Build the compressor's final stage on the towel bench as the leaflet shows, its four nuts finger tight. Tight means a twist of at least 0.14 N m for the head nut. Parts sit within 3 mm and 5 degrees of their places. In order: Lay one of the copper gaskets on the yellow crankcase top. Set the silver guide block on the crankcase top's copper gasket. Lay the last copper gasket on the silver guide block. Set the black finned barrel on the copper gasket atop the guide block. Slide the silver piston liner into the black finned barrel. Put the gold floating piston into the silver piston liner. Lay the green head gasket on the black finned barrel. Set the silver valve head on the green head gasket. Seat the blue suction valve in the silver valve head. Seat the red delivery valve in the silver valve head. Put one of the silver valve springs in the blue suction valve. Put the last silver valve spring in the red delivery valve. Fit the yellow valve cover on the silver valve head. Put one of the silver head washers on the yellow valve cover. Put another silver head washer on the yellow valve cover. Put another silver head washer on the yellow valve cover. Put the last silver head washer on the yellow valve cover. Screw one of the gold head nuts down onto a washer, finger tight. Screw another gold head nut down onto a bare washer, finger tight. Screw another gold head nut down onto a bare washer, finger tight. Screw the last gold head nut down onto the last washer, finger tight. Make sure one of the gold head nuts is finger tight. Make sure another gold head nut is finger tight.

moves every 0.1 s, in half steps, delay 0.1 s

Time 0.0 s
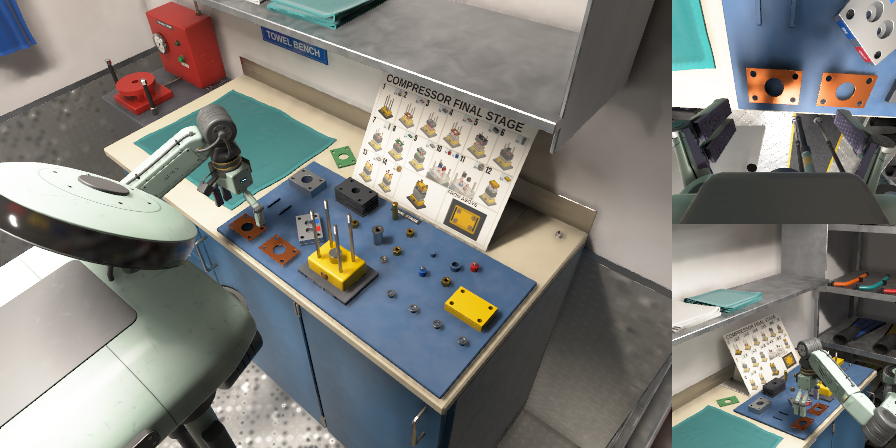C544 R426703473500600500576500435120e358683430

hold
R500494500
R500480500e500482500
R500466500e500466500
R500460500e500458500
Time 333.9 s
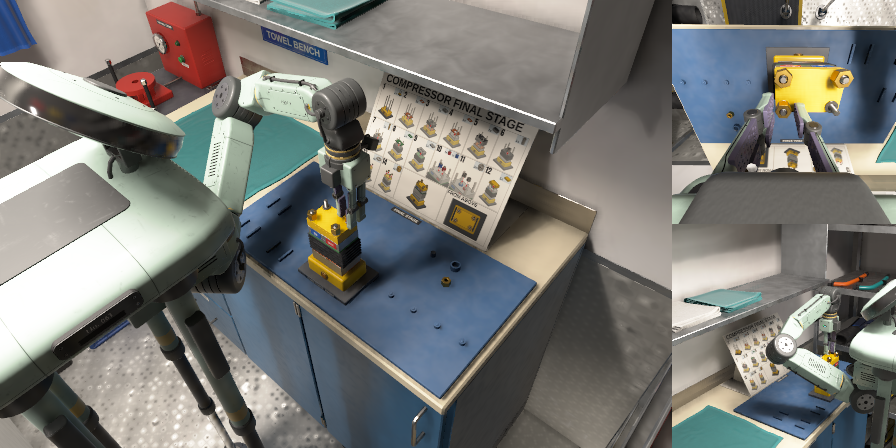C544 R491673436500600500415500553026e434644497

R500500500500390500500e498500501
R500500500500390500500e498498501
R500500500500390500500e498498501
R500500500500392500500e499500498
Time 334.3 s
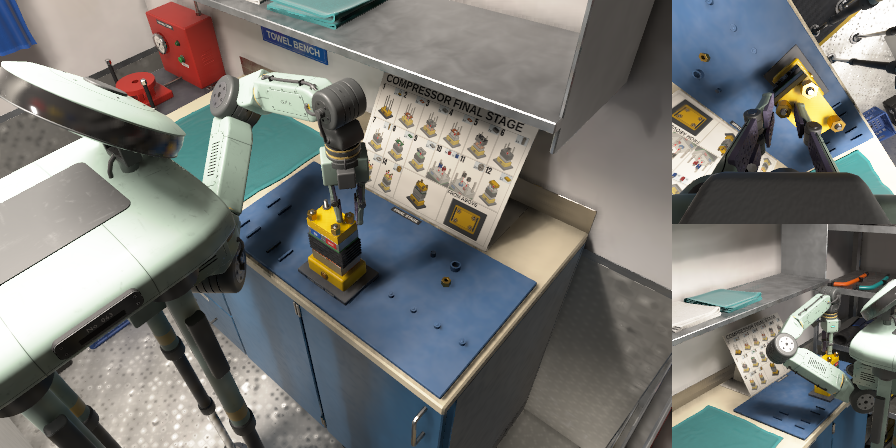C544 R491673436500600500404500472026e433644497

R500500500500392500500e499500498
R500500500500392500500e499498498
R500500500500390500500e500498500
R500500500500390500500e500498500
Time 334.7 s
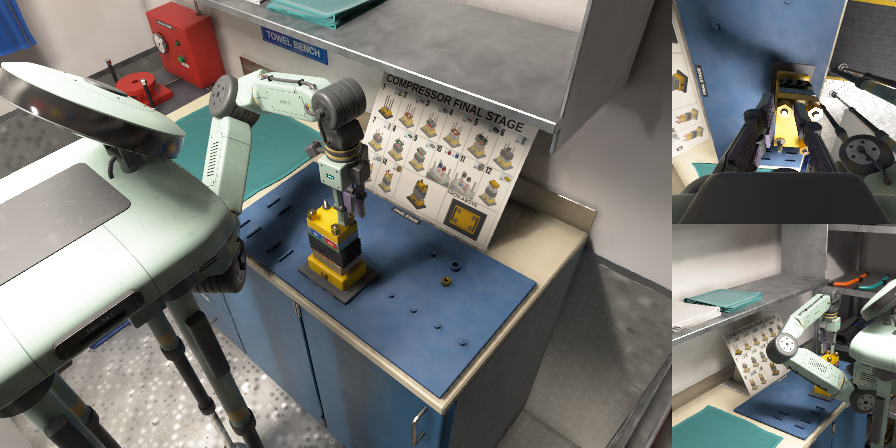C544 R491673436500600500456500410026e433643497

R500500500500390500500e504504501
R500500500500390500500e509508501
R502500499500390500500e507504502
R500500500500390500500e502500499
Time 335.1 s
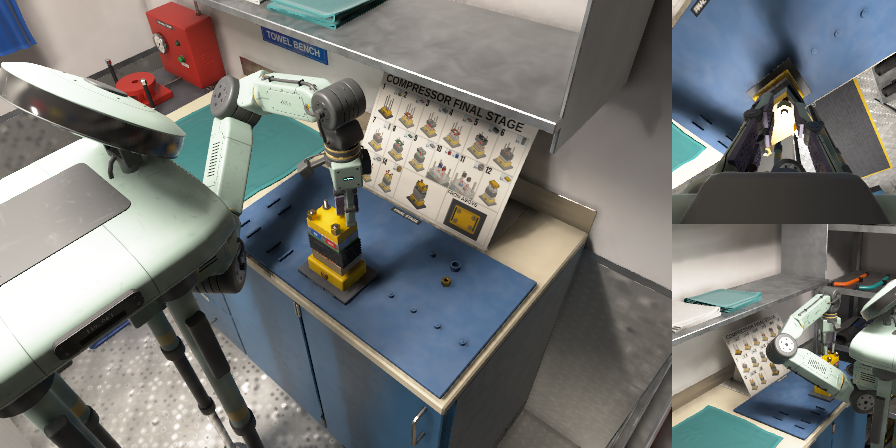C544 R491673436500600500538500408026e434644497

R500500500500392500500e497498499
R500500500500392500500e497498499
R500500500500398500500e497496499
R500500500500436500500
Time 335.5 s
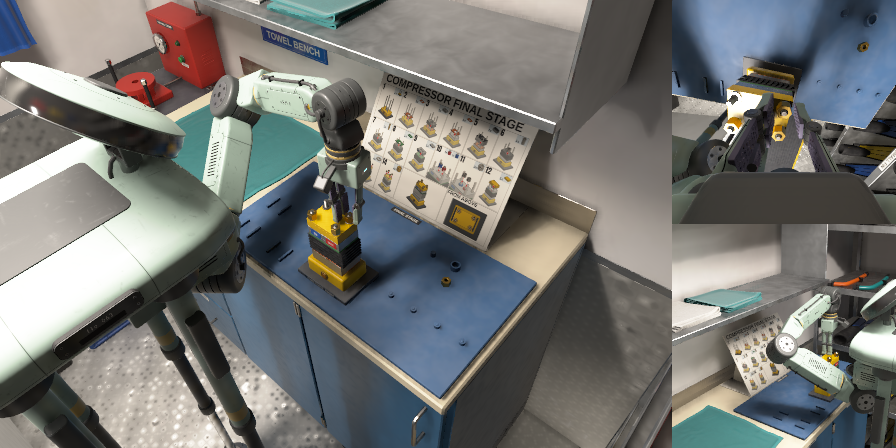C544 R491673436500600500593500463026e433643497

R500500500500478500500
hold
hold
R500500500500500500483
hold
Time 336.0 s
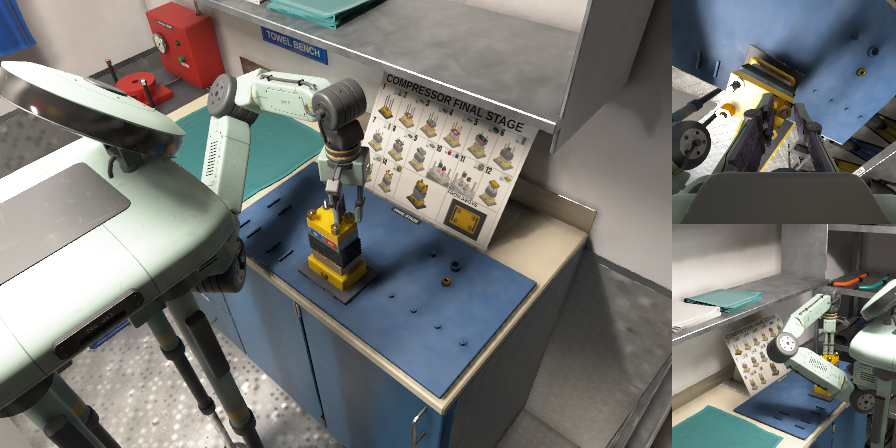C544 R491673436500600500596500473026e432643497

hold
hold
hold
hold
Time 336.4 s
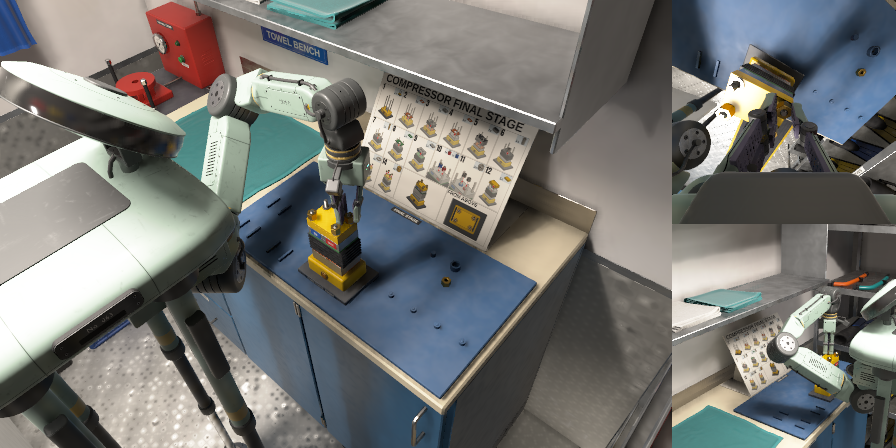C544 R491673436500600500596500473018e432643497

hold
hold
R500500500500546500500
R500500500500590500500
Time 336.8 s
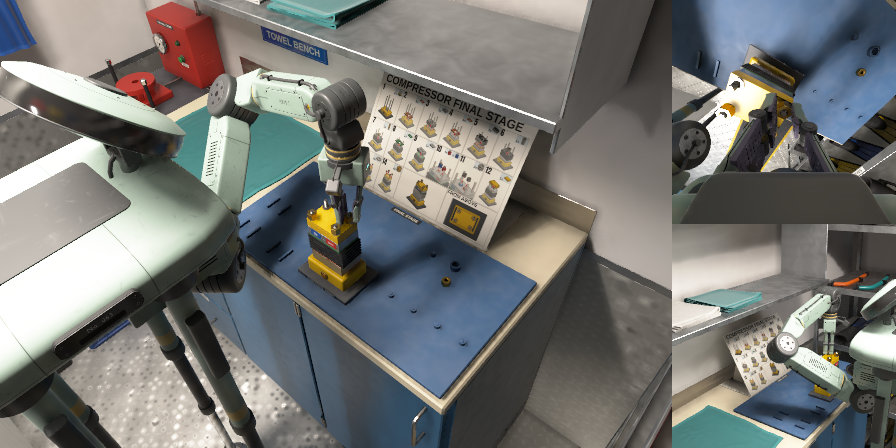C544 R491673436500600500595500468018e435645498

R500500500500604500500
R500500500500608500500e541538510
R500500500500606500500e509508501
R500500500500606500500e498500501
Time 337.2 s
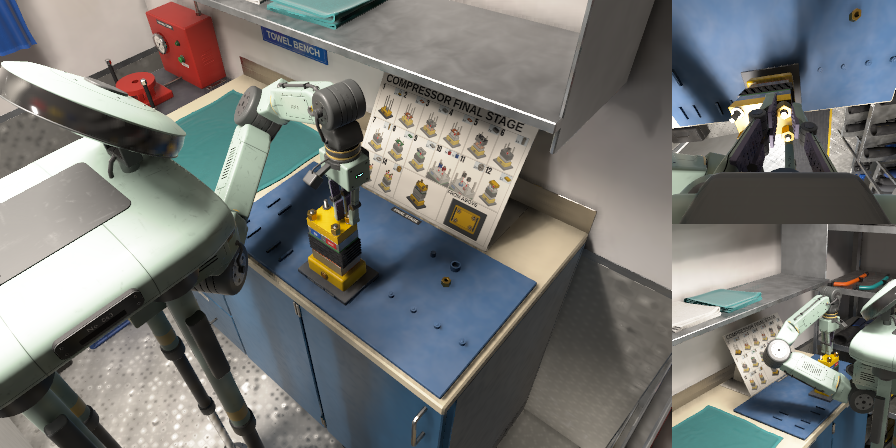C544 R491673436500600500544500410018e444653500

R500500500500606500500e497498499
R498500501500604500500e497498499
R498500501500606500500e497498499
R498500501500608500500e498500501
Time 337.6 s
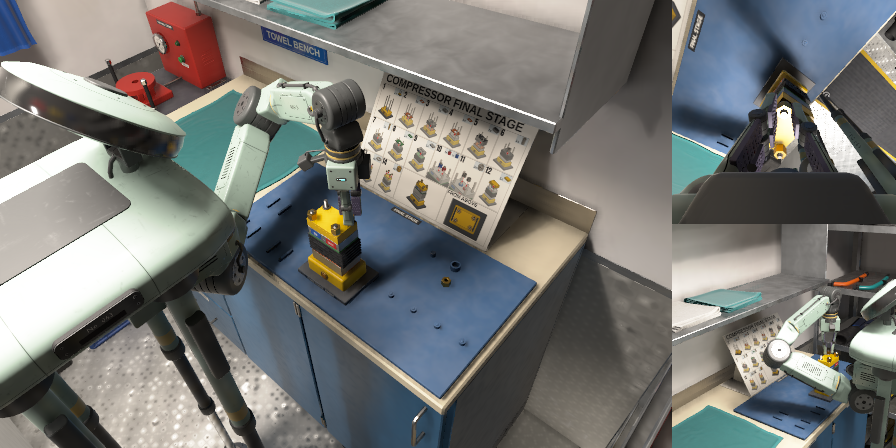C544 R491673436500600500465500406018e443653500

R499500503500604500500e499498498
R501500502500608500500e499498498
R501500502500608500500e499498498
R501500502500606500500e499498498
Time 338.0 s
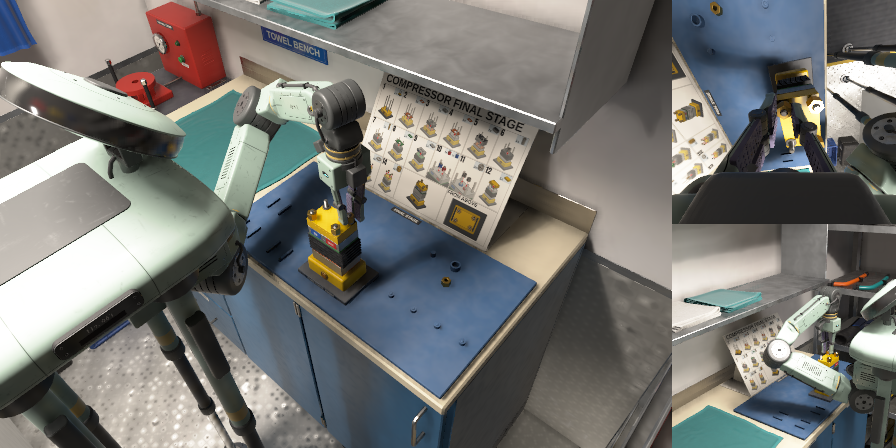C544 R491673436500600500408500460018e443653500

R501500502500606500500e497496499
R501500502500604500500e498498501
R501500502502606499500e500498500
R501500502502604499500e500500500
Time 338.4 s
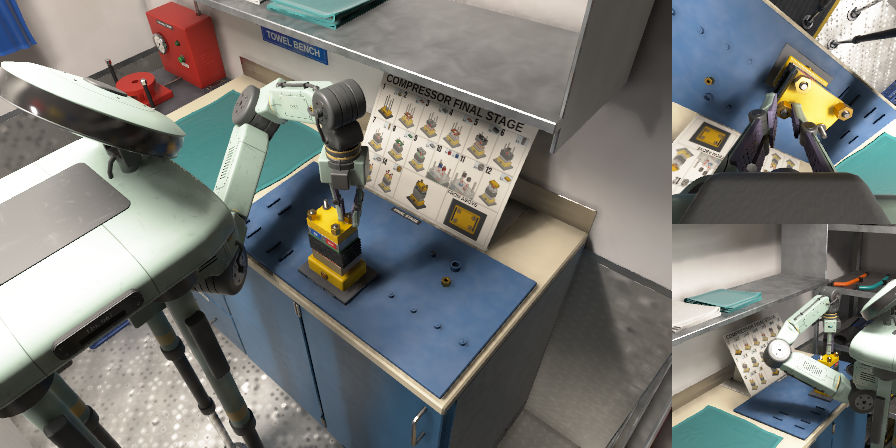C544 R491673436500600500408500539018e443653500

R501500502500606500500e504504501
R501500502500598500500e504504501
R501500502500562500500e500500500
R501500502500522500500
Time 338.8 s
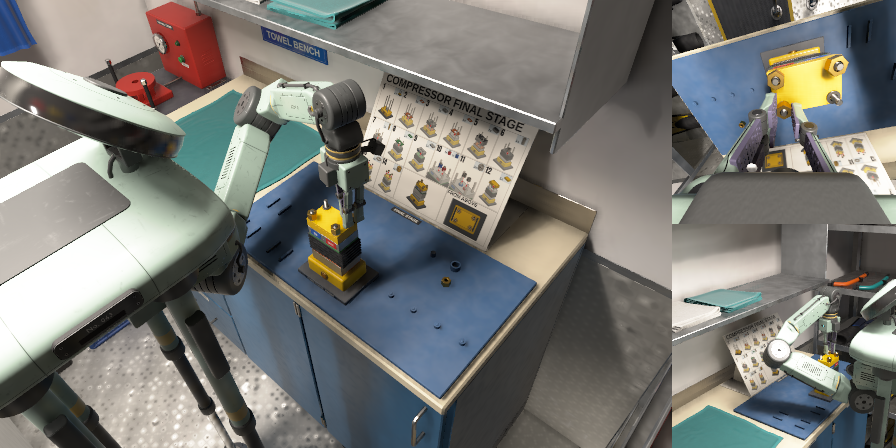C544 R491673436500600500458500591018e444653500

R501500502500508500500
R501500502500508500500
R501500502500510500500e497498499
R501500502500510500500e491492499
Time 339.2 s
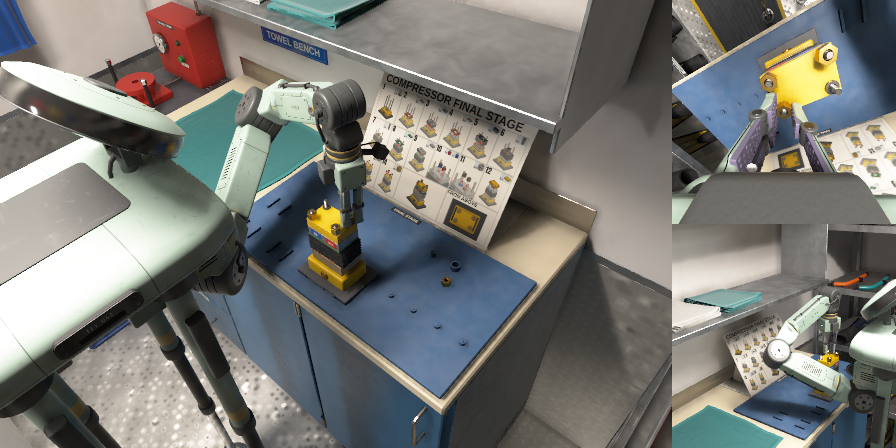C544 R491673436500600500466500594018e444654500

Re494494500
hold
R501500502500500500500
hold
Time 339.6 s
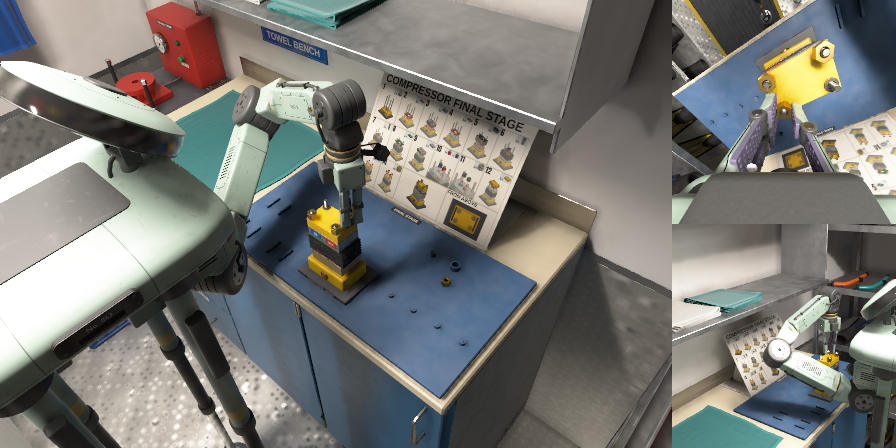C544 R491673436500600500470500595018e443653500

hold
hold
R501500502500500500515
R501500502500500500508
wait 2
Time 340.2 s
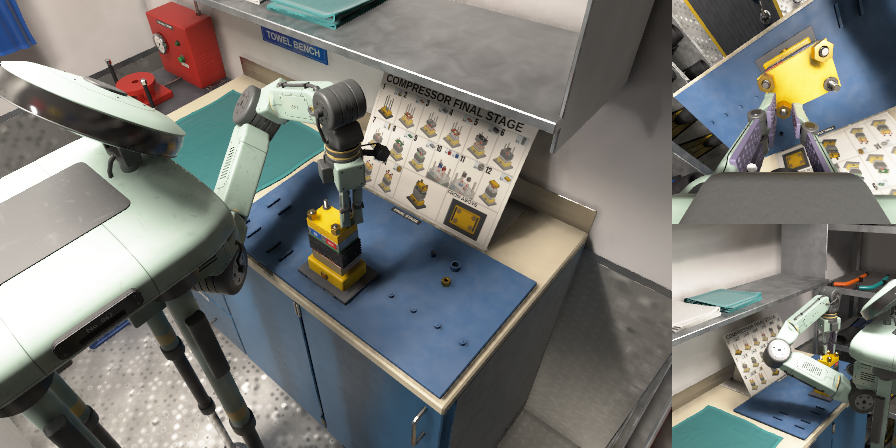C544 R491673436500600500470500595025e443653500

R499500498500474500500
R500500500500430500500e450456488
R498498501500400500500
R498498501500390500500e455458483
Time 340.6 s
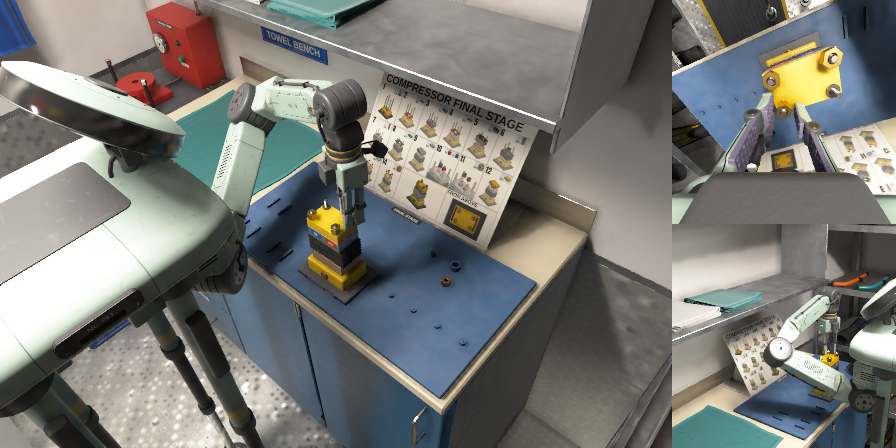C544 R491673436500600500440500580026e435645498

R500500500500390500500e483484493
R503500501500392500500e496498499
R500500500500390500500e508508504
R498500501500390500500e510510505
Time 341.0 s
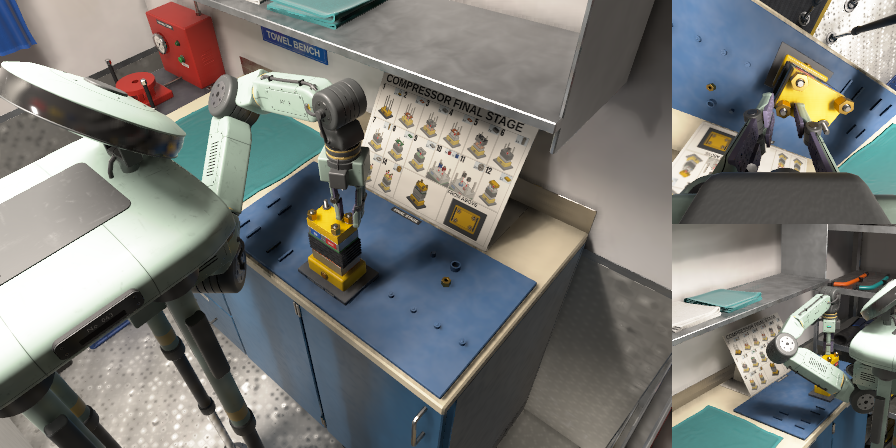C544 R491673436500600500400500508026e433644497

R500500500500390500500e505506503
R500500500502392499500e500500500
R500500500502416499500e503502501
R500500500500460500500
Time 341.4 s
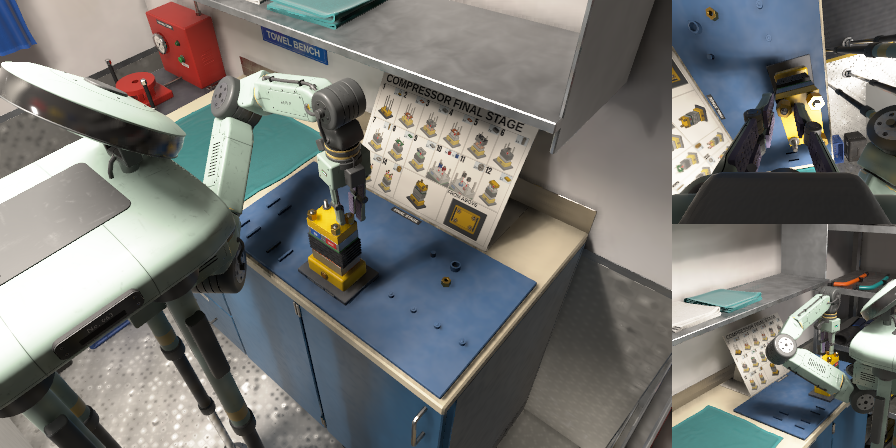C544 R491673436500600500425500434026e434644498

hold
hold
R500500500500500500483
hold
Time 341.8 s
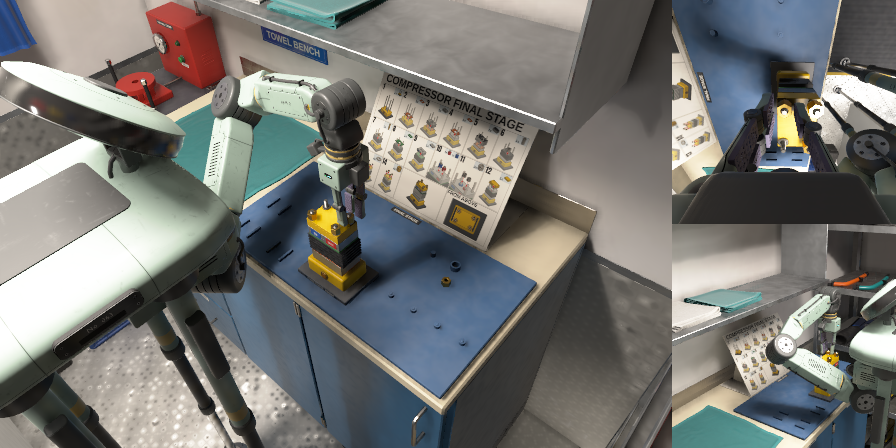C544 R491673436500600500432500427026e434644498

hold
hold
hold
hold
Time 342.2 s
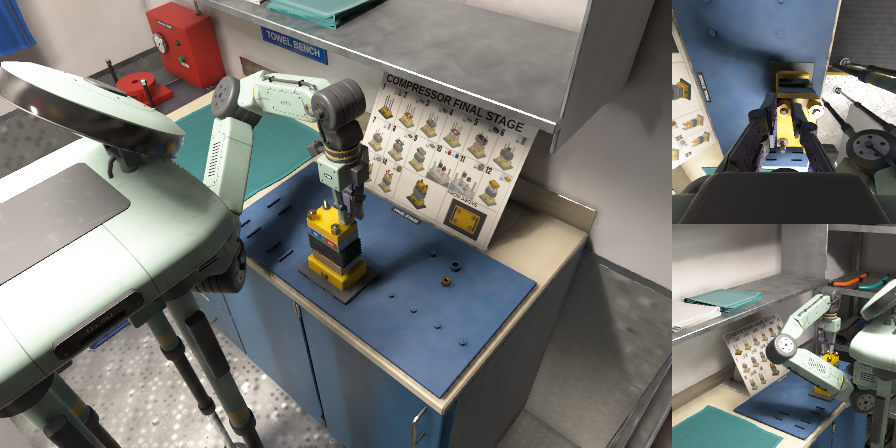C544 R491673436500600500432500427018e434644498

R501500502500506500500
R501500502500542500500
R501500502500580500500
R501500502500596500500e550546512
